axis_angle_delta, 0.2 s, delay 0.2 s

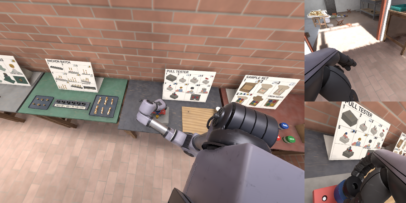R 330 -363 978, 0 0 -100, -32 -95 0, 48, tips 15 15 124, 23 78 126, 5 78 125, -14 79 122, -35 79 109. L 231 326 981, 50 12 -86, 35 -94 7, 96, tips 15 12 123, 26 -105 124, 5 -106 125, -16 -106 122, -40 -102 103. Base. Head -59 63. Camera 192 -54 1748, 23 -39 -89, -86 -51 0

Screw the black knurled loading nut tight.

right position: -0.1 0.0 -0.1; rotation: 0.01 0.01 1.00 32.8; gripper: 5.7; thumb: 0.0 -0.5 0.0; index: 0.0 0.5 0.0; middle: 0.0 0.5 0.0; ring: 0.0 0.5 0.0; little: -0.1 0.5 0.0
left position: 0.0 0.0 0.0
base: 0.0 0.0 0.0
head: 0.1 0.0
